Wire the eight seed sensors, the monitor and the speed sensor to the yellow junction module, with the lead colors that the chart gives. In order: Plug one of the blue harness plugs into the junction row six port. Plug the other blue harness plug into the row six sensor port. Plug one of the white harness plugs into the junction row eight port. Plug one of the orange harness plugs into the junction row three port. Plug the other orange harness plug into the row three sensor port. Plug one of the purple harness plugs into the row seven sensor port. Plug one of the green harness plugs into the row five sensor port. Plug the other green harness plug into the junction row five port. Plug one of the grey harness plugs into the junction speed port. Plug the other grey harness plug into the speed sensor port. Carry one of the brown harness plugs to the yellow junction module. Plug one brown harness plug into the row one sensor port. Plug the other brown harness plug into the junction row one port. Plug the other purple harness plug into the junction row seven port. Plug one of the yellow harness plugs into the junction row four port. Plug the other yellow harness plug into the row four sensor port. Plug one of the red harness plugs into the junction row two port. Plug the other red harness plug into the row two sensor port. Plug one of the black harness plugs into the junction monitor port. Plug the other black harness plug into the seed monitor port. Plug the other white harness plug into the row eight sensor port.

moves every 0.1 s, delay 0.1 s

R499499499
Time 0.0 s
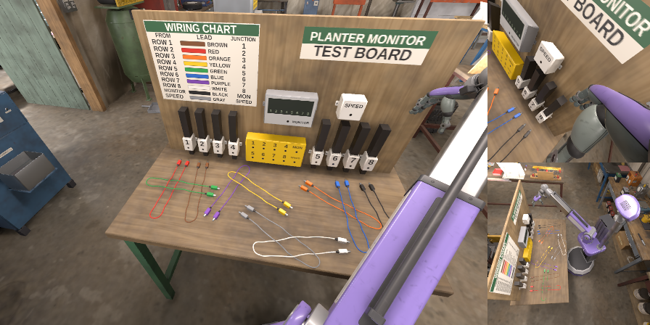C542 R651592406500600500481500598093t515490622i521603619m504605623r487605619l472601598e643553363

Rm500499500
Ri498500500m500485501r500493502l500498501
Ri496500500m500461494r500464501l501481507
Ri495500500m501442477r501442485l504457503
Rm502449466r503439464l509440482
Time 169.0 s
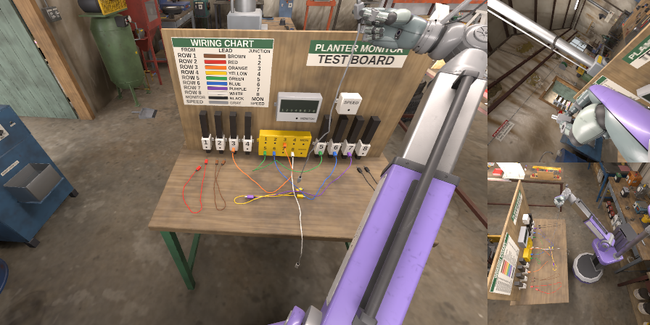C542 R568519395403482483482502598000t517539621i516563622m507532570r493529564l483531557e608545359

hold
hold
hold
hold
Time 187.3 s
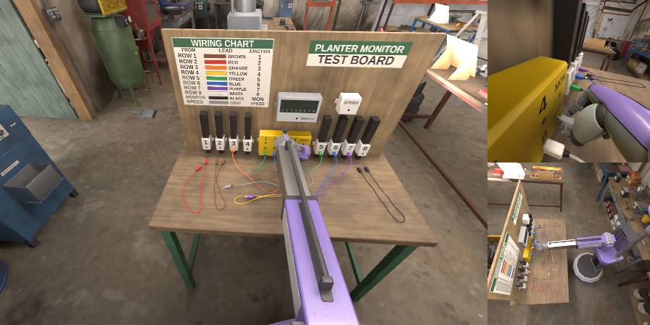C542 R582691479509586550599496489000t514539622i516562622m507532569r492529563l483531556e548647430

R501501509502501509500t509531482i507464484
R501502508502500509500t507532480i507465484
hold
hold
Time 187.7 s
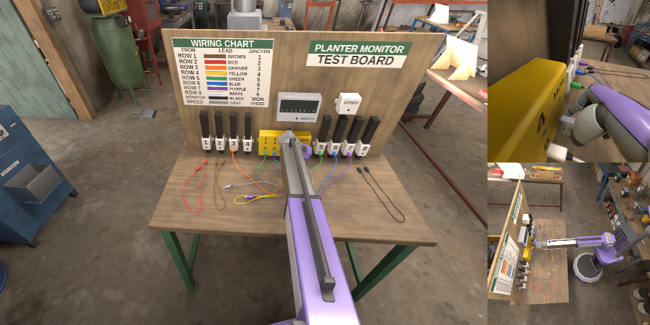C542 R582691481499586552599509486000t511541620i516564622m507532569r492529563l483531556e553644431

hold
R499501506t510530482
hold
R498502507500500496500
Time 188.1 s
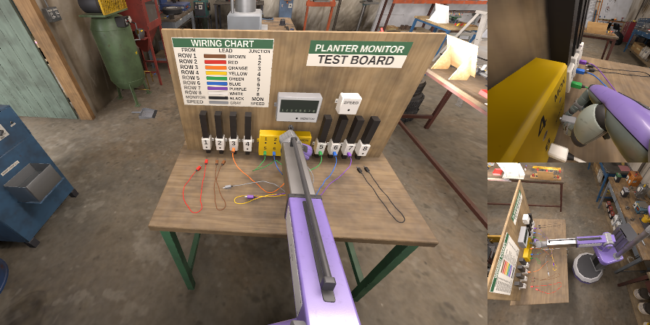C542 R582691481499586552599509486000t510542620i515564622m507532569r492529563l483531556e553644431

R497502508499500492500
R497502508498500489500
R497502507498500489500
R498502507499500493500
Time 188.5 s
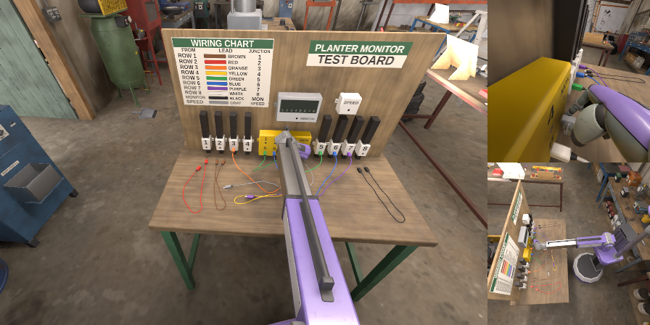C542 R582691482510586550599498485000t510542620i515565622m507532569r492529563l483531556e549646433

hold
R499501506
hold
R499501505t507522489i505473491l500500501
R500501501t502507498i501492499r500500499l500500501
R500501499t500499500i500501500r501500500l501500500
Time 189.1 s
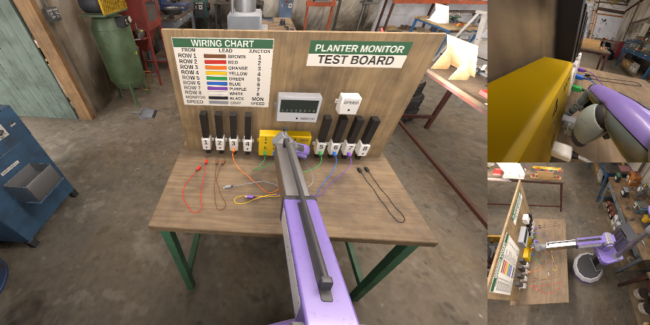C542 R582691482513586549599494484000t510542620i515565623m507532569r492529563l483531556e547648434

R500501499r500500501l501500500
R500501499t500499500r499500500
Rt500499500i501500500r499500500
R500499496t500497500i500502500
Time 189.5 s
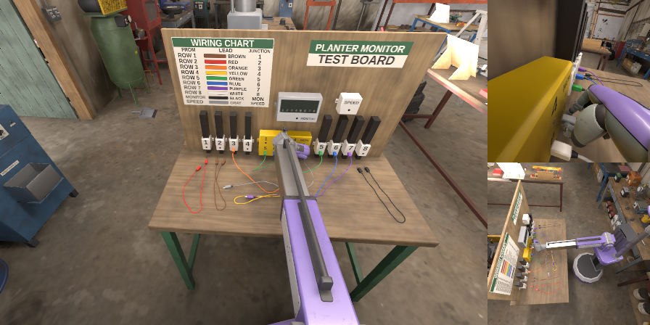C542 R582691481513586549599493485000t510540620i515567623m507532569r492529564l483531556e547648432

R499497488t502489501i500508500m500500503r500500503l500501504
R498492475500499500500t503485501i499510499m500502511r500501506l500500505
R495484459500497500500t504488501i500506500m500501508l500501510
R489475449500492500500i500501500m500500508r499502509l500500505
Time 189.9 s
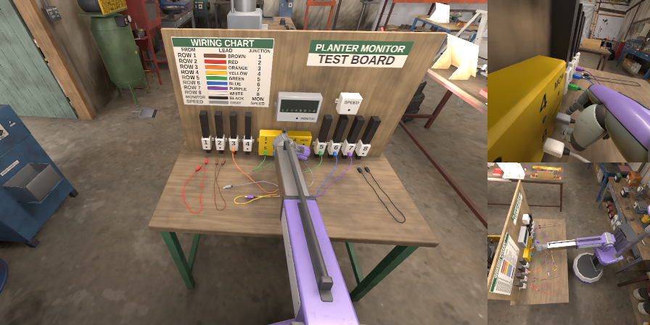C542 R581691476513586549599493486008t512531621i515574623m507533573r492529567l482531559e546647427

R481464454500484501500i500498500m499502507l500501508
R473456465500476501500t501503501i500499500m499503508r499502506l500501507
R465456474501471501500t501507501i500496500r500501503
R458462477502468502500t501510500i500493500l500501503
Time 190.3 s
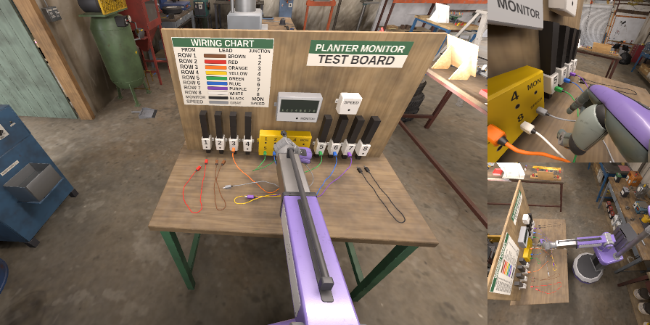C542 R571675457499586551599494512014t515526622i515575623m506535585r491531577l482531569e544631397

R451475479504466504500t500507500i500490500
R446489480505464505500i501489499
R444501481504462505500t500503500i501494499
R445509482503462506500i500495499
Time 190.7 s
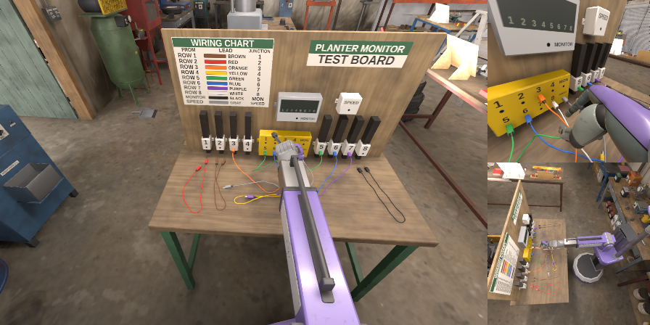C542 R552667450474583549586496552002t515534622i516565623m506536586r491532578l482532570e543626383

R446512483502462506500t500500499i500499500
R446513483502462506500t501508496i501490498m500499498r500499498l501500499
R445513483501462507500t500501500i499506501m500500501r500500499l500500501
R444514484500462507500i500504501m500500501
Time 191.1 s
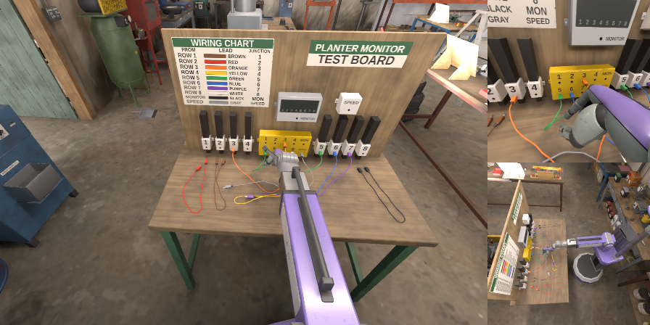C542 R525672441445579526541499591000t516539620i517557621m506536586r491531578l482532569e543633376

R445517485499462507500i499503501
R449524486499465506500t500503499i501491498m500500499l500501500
R463539491499474505500t502516493i503478494m500499497r500499496l501500498
R479549495499485503500t500499501i500499500m500501500r500499500l501501501
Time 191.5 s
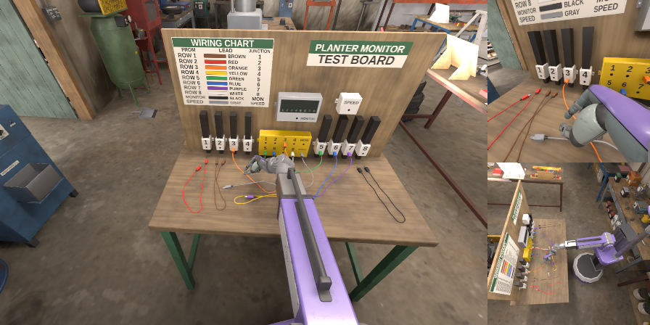C542 R502681433434575494493501600000t515539621i516557621m506536586r491532578l482532570e540643385

R492541498499493502500t499496502m500500501r500500501
R498524499
R501509500l500500501
Rt500499500
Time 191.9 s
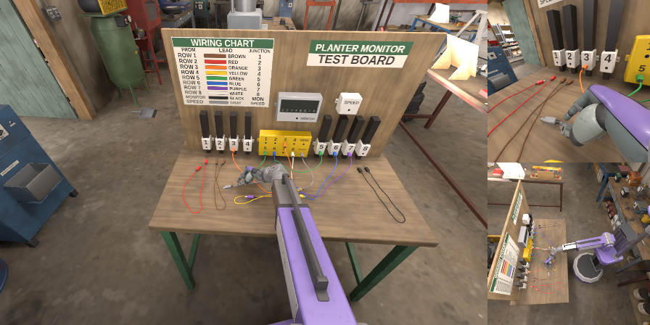C542 R499695432433573488484502599000t515538622i516558622m506536587r491532579l482532570e540653387

hold
hold
R489500501501498497500
R477501502501495494500
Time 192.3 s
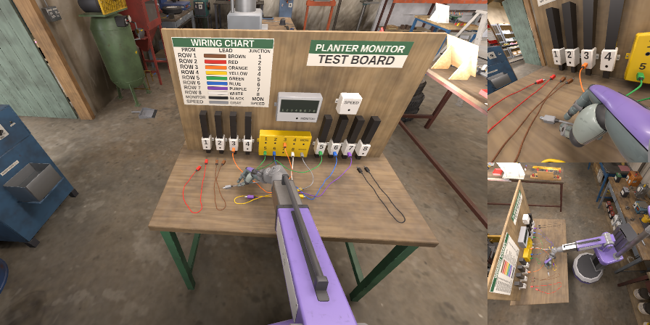C542 R497696433434574487483502599000t515537622i516559622m506536587r491532579l482532571e538654388

R471502503501493493500
R473502503501494494500t500498500i500501500
R483502501501496496500t500495500i499505501
R494503500t500492500i499508501
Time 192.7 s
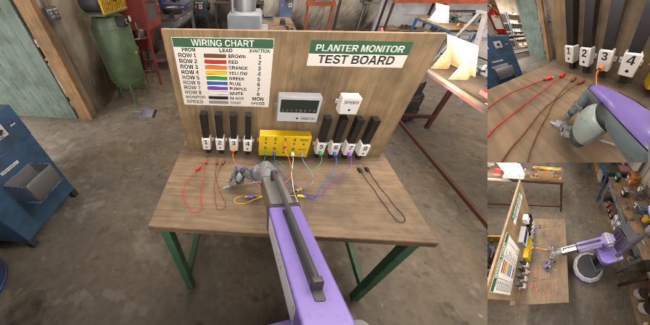C542 R488697434442579483475502597000t515536622i516559622m506536587r491532579l482532571e530653391

R500503499t500493500i499507501
R501502499
R501502499
R500503499
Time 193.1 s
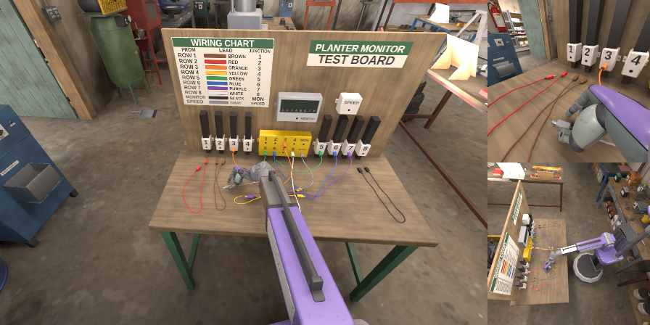C542 R487699434442580483475502597008t515528622i515567623m506536587r491532579l482532571e528654392

R500505499
R500506499
R500507499
R499507499t500502500i500497500
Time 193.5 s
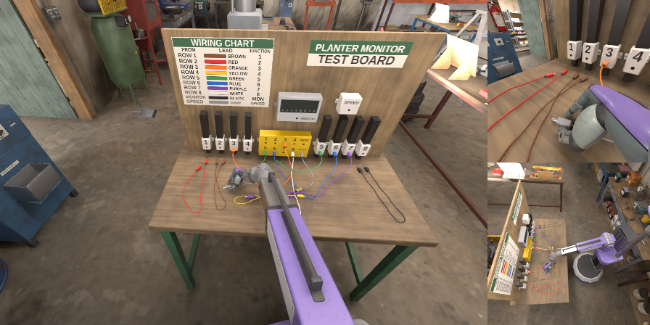C542 R487701434442580483475502597009t515528622i515567623m506536587r491532579l482532571e528655392

R500505500t500505500i501494499
Rt500505500
R501500499t500505500
Rt500505500i500502500
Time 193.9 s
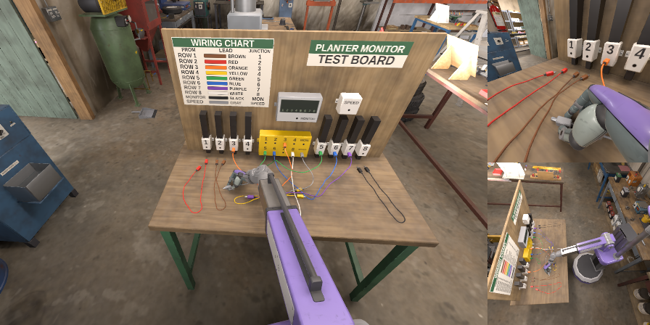C542 R487703434442580483475502597002t515532622i516562622m506536587r491532579l482532571e528657392

hold
Rt500506498i499500500m500500499r500500499
Rt501518492i502484496m500499497r500499496l501500497
Rt503529484i505471489m501498496l502499496
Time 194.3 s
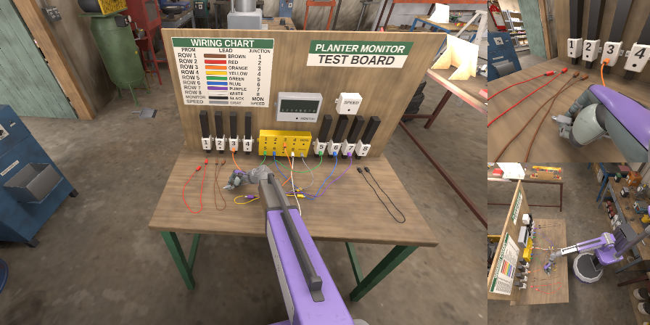C542 R486703434442580483475502597000t516536622i516564622m506536587r491532579l482532571e528657392

Rt502522489i504476492m501498496r500499496
Rt501513494i502485496m500498496r500499496l502500496
Rt501510496i502488497m500498496r500499496l502499496
Rm500498496r500499496l501499496
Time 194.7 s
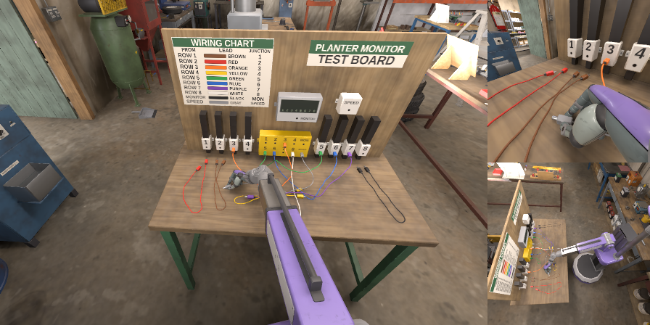C542 R486703434442580483475502597000t516538621i516563622m506534581r492530573l483531564e528658392

R501498499m500499496r500499496l501499496
R501492499t501512495i502485496m500499496r500499496l500500496
R502482500500501500500m500499496r500499496
R509463501501505500500m500499496r500499496l500500498
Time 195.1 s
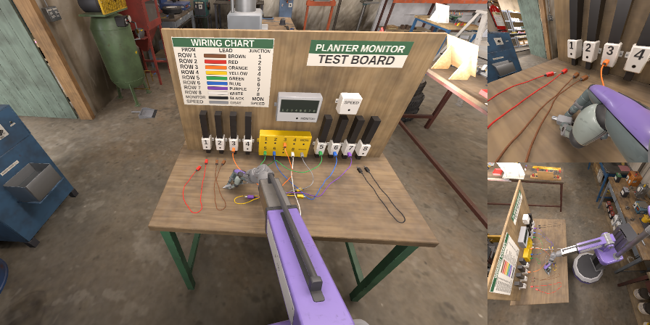C542 R487700434442580483475502597000t516538621i516562622m507532577r492529569l483530559e528655391

R517447503501509501500m500499496r500500496l500501498
R523440503500512501500m500500496r500500496
R527441505500514501500t502516494i503482495r500500496
R534444506501517500500t503520491i504478493m500501498
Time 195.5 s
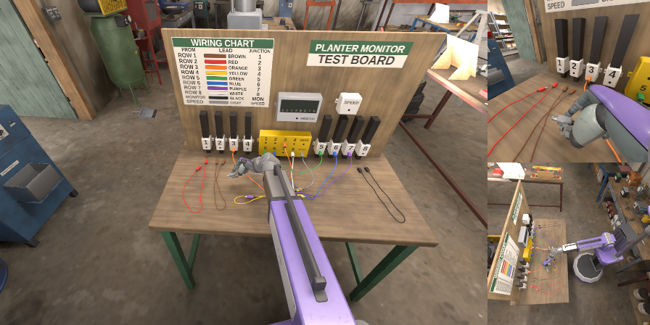C542 R494680435440580492488502599000t515538621i516562622m507532573r492529566l483531557e531641388

R540451507501518500500t503523489i504475491m500501498r500500497
R548461508501520500500t504526487i505472489
R556469510502523501500t505529484i503468486
R559474511502524500500t507531483i503467485
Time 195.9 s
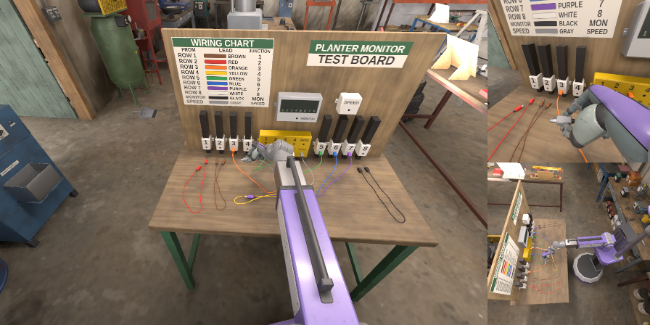C542 R511661439440580509516501599000t514538621i517561622m507533570r492529564l483531557e539624382

R559476511502524500500i506468486
R559477511502524499500t507531482
R559477511502524499500
R559477511502524499500
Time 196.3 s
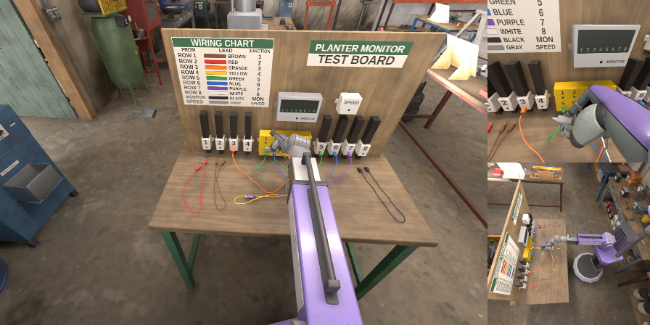C542 R536651445447579531548498588000t515538621i516561622m507533570r492529564l483531557e549616378

R559477511502524499500
R558478512501524499500
R559477512501524498500
R558477512501524498500
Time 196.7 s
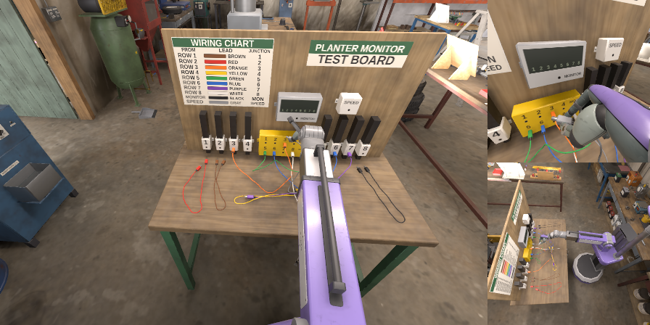C542 R561642450461579548574496567000t515538621i516561622m507533570r492529564l483531557e557609380

R558477512501524498500
R558478513501524498500
R558477513501524498500
R557477513501524498500
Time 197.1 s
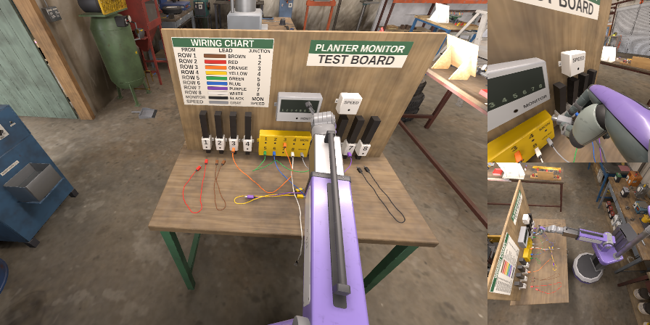C542 R586632455480578559592494539000t515538621i516561622m507533570r492529564l483531557e565601387

R558477513501525497500
R558477513500525497500
R556479513499524498500
R550492520499520498500t506530483
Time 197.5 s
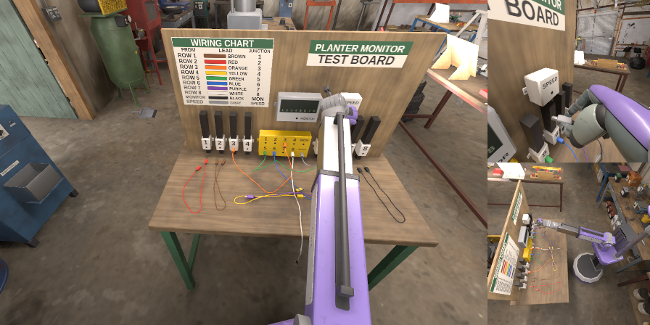C542 R613622461506579562600492501000t515538621i516561622m507533570r492529564l483531557e577592403

R539504527499516498500
R523509525499509499500
R509506516
R501501507
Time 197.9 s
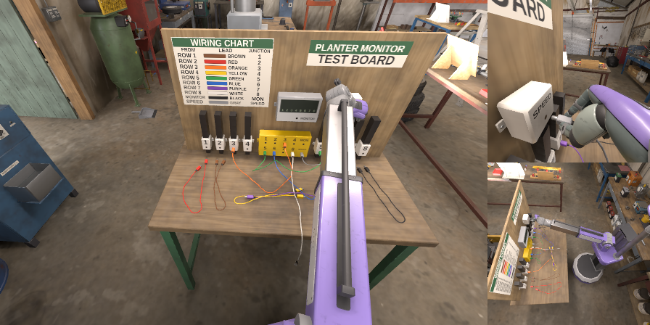C542 R625624470515579559599490487000t516538621i516561622m507533570r492529564l483531557e583593417

Rt505523489i505475491m500500499l501500500
R500499499t504515494i503484495m500499499r500500498l501500499
Rt503512496i502487497
Rt501512495
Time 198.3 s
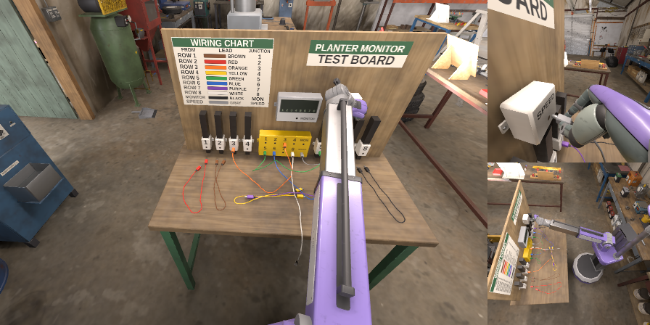C542 R625624471516579559599490487000t519537621i516562622m507532569r492528563l483531555e583593418

Rt500513495l500500501
hold
hold
R499499499499499500500
